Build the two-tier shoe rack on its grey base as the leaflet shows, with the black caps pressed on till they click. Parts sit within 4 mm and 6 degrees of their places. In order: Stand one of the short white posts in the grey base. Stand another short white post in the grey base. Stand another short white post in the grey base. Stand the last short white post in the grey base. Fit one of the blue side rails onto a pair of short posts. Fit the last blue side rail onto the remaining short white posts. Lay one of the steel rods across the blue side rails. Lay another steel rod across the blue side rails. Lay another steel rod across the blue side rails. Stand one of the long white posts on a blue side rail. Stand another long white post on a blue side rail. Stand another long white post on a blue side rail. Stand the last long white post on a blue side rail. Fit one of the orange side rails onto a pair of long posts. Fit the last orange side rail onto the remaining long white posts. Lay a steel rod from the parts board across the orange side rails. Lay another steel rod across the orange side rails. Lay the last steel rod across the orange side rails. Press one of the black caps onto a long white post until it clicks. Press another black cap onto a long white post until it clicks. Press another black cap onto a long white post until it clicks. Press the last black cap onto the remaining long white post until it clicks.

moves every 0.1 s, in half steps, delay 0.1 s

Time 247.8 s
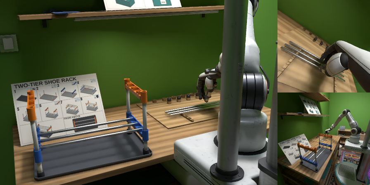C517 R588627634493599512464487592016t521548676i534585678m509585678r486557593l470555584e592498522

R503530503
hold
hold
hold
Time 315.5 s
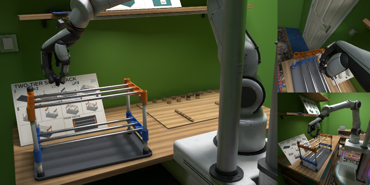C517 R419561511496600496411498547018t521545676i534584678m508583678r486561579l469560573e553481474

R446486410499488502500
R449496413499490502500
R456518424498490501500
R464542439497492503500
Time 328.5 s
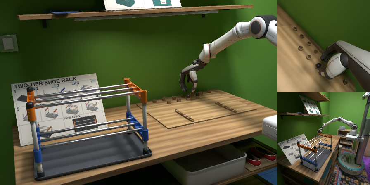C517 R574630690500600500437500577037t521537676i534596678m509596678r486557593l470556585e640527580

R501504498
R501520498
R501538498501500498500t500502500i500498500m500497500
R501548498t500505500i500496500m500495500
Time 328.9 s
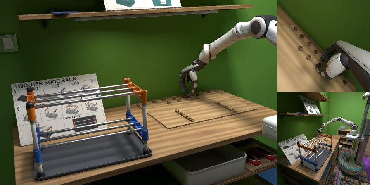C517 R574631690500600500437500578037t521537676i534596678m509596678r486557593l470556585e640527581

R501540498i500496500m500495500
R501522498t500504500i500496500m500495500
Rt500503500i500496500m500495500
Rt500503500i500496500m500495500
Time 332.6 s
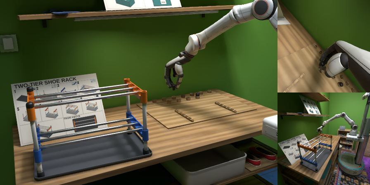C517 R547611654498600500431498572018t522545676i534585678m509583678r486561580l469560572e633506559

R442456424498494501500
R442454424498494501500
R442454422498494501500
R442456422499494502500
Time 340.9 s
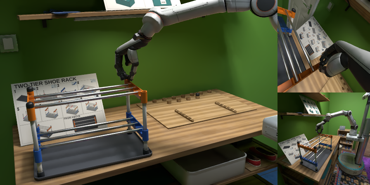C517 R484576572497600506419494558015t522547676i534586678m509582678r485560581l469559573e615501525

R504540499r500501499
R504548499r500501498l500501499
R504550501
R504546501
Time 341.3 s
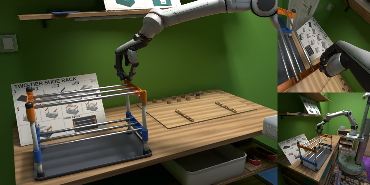C517 R483576572495600506419493558014t522548675i534586678m508582677r486561580l469559573e615501525

R506528500
R506508500
R506498500
R506492500
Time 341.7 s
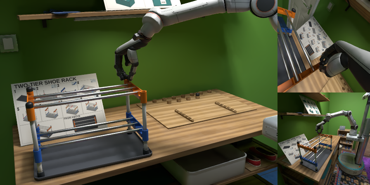C517 R483576572497600506419494558014t522548675i534586678m508582677r486561580l469560572e615501525

R504492499
hold
hold
hold
R504494499
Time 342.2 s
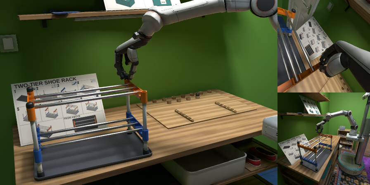C517 R484575572497600506419494558014t522548675i534586678m508582677r486561580l469560572e615501525

R504490499
R502490499
hold
R502500499
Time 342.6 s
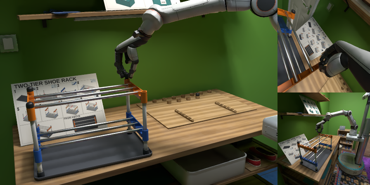C517 R484573572497600506419494558014t522548675i534586678m508582677r486561580l469560572e615501525

hold
R504498499t502525491i498486495m500487494
R504482499t501519494i498489496m500490496
R502468499t501515496i498491497m500492497
R502474499t501513497i498492498m500493497
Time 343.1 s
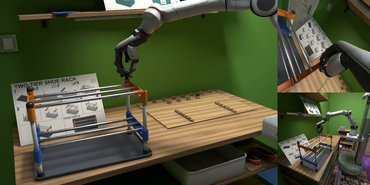C517 R484571572497600506419494558015t522547676i534586678m509582678r486561580l469560572e615500525

Rt501511497i499494498m500494497
Rt500510497m500495498
Rt500509497i499495498
Rt500508498i499496499m500496499
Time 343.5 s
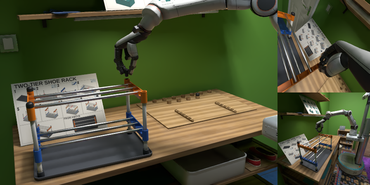C517 R484569572497600506419494558016t522546676i534586678m509582678r486561580l469560572e615500525

R505506497501500502500
R505514497503500503500t500508498
R505522497t500507498
R502528499
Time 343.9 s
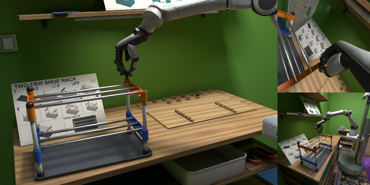C517 R484571572496600507419492558017t522546676i534586678m509582678r486561580l469560572e616500524

R502528499i499496499m500496498
R502520499
hold
hold
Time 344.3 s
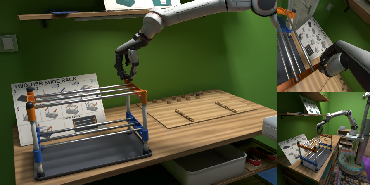C517 R484576572496600507419492558017t522546676i534586678m509582678r486561580l469560572e616500524

hold
R504504499t500510498i499495499m500495498
R504508499t501520494i498491497m500491496r500499502l501499502
R502518499t502530489i497485495m499486493r500499501l501499501
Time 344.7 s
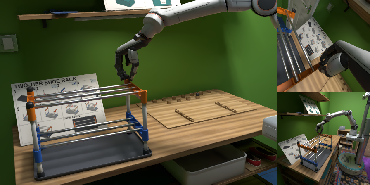C517 R484576572496600507419492558016t522547676i534586678m509582678r486561580l469560572e616500524

R502532501m499485493
R502544501r500501499
R504556501i497484494r500501498l500501499
R504558499
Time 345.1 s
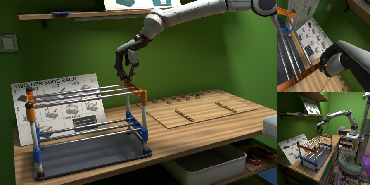C517 R483576572494600507419491557014t522549675i534586678m508582678r486561581l469559573e615500525

R506554500
R506532500
R506510500
R506498500
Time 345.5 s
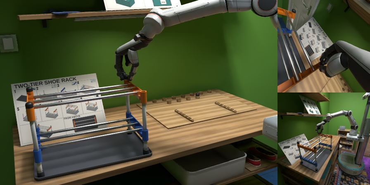C517 R484576572495600507419492558014t522549675i534586678m508582678r486561580l468560572e615500525

R506492500
R504490499
hold
hold
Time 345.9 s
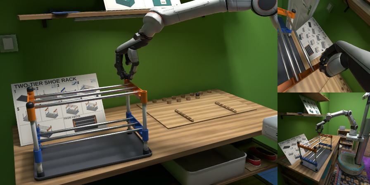C517 R484575572496600507419492558014t522548675i534586678m508582678r486561579l468560572e616500524

hold
R504496499
R504490499
hold
hold
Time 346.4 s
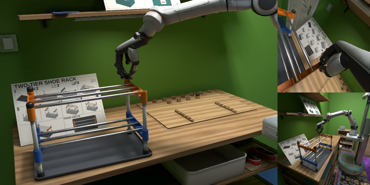C517 R484574572496600507419492558014t522548675i534586678m508582678r486561579l468560572e616500524

hold
R502500499
R502496499t502525491i498485495m500487494
R502482499t501519494i498488496m500490495
R502470499t501515496i498491497m500492496
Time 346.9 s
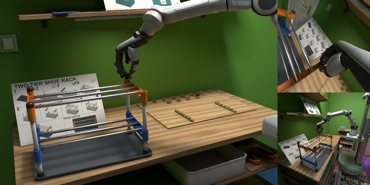C517 R484573572496600507419492558014t522548675i534586678m509582678r486561579l468560572e616500524

R504476499t500512497i498492498m499493497
R504492499t500511497i499493498m499494498
Rt500510497i499494498m500495498
Rt500509498i499495499m500496499
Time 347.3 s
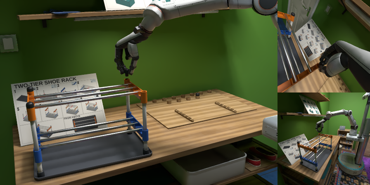C517 R484569572496600507419492558016t522547676i534586678m509582678r486561579l468560572e616499524

Rt500508498i499496499
R504506499501500502500
R505516497500500506500t500507498m500496498
R505526497
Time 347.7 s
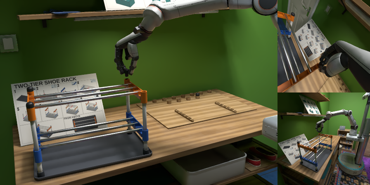C517 R484569572495600507419492558016t522546676i534586678m509582678r486561579l468560572e617499524

R504528499m500497498
R502524501
R502520499m500497499
hold
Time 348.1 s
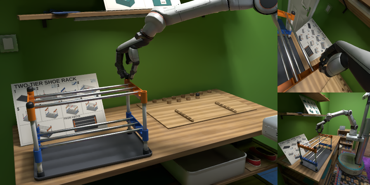C517 R484574572493600507419490558017t522546676i534586678m509582678r486561579l468560572e617499524

Ri499496499
hold
hold
R502504499t502515496i498492498m500493497r500500501l501499501
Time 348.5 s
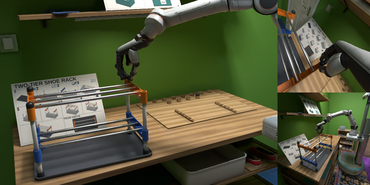C517 R484576572493600507419490558017t522546676i534586678m509583678r486561579l468560572e617499524

R502508499t503525492i497487496m500488495r500499502l501499502
R502520499t503530489i497485494m499486493r500500501l501500501
R502532501i497484494m499486493r500500499
R504544501l500501499
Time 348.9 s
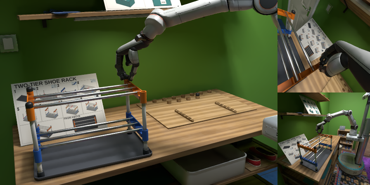C517 R484576572493599507419490558015t522548676i534586679m509582678r486560581l469559574e617499524

R504554501t503527490m500486494r499501498
R504556499
R506548500
R508528500
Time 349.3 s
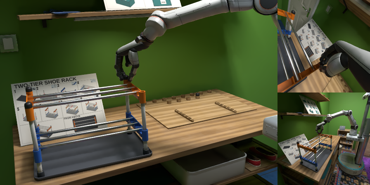C517 R483577572491599508419488557014t521549675i534586678m509581677r485561580l468560573e616499524

R509504499
R507494498
R504488499
R504488499
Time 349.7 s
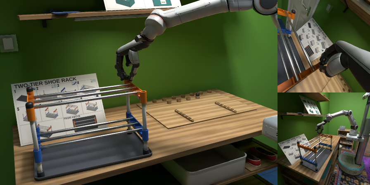C517 R484576572493600507419490558014t521548676i534586678m509581677r485561580l468560573e617499524

hold
hold
hold
hold
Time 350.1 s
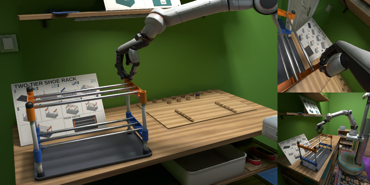C517 R484575572493600507419490558014t521548676i534586678m509581677r485561580l468560573e617499524

R502504499500498500500
R502508499t502522493i498488496m499490495
R504508499500498500500t501507498i499496499m500496499
Rt500499500i500501500m500501500
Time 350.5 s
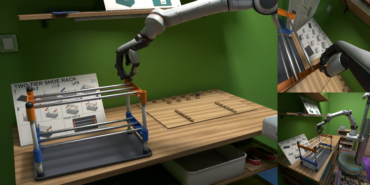C517 R484576572493599507418490557014t521548676i534586678m509581677r485561580l468560573e617499524

Rt500499500
Rt500499500i500502500m500502500
Rt500498500i500502500m500502500
Rt500495500i499505500m500508500r500499502l500499502
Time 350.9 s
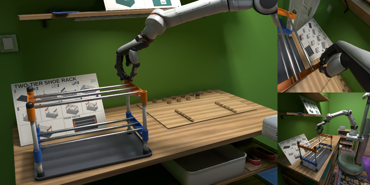C517 R484576572493600507418490556019t521545676i535589678m509583678r485561580l468560573e617499524

R502500499t500494500i499506500m500511500r500500505l500500504
Rt500497500i499503500m500508500r500499506l501498505
Rm500503500r501495507l502497508
R506496502i500499500r501496506l502497505
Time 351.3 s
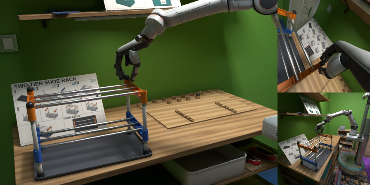C517 R484576572493600507418490556032t521540676i533594678m509593678r485560585l468558577e617499524

R514480510t500500501r500498506l501498504
R526468525500502500500t500497501i500502500m500502500r500501505l500500503
R546488548498504499500r500500503
R563518567498504499500t500498500i500502500m500502500r500500502l501500502
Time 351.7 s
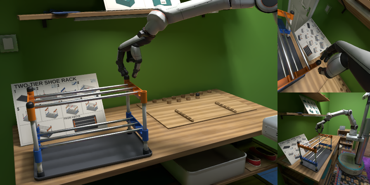C517 R487572576493599507418490557034t521539677i533594678m509594678r486557593l469556583e619497525

R572536579498506499500
R570534578498506499500
R569536576
R569536576499504498500
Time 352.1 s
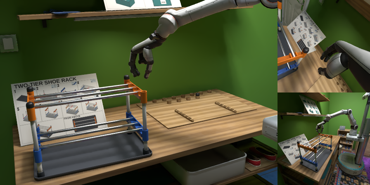C517 R502579593494600506421491560036t521538677i534595678m509595678r486557594l470556585e626494530

R571536576499506498500
R571534576499506498500
R571534576501506498500
R570534578500506500500
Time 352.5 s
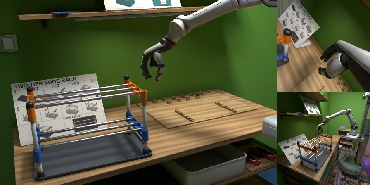C517 R516586610495600505423494563036t521538677i534595678m509596678r486557594l470556585e630493535

R571536576498506499500
R571536576499506498500
R569534576501506498500
R571534576501506498500
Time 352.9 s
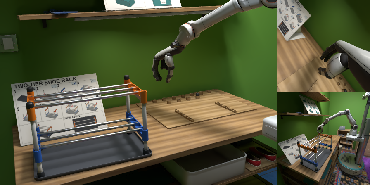C517 R531594627496600504425495566036t521538677i534595678m509596678r486557594l470556585e634494542

R571536576
R571536576500504500500
R571536576498506499500
R571532576498506499500
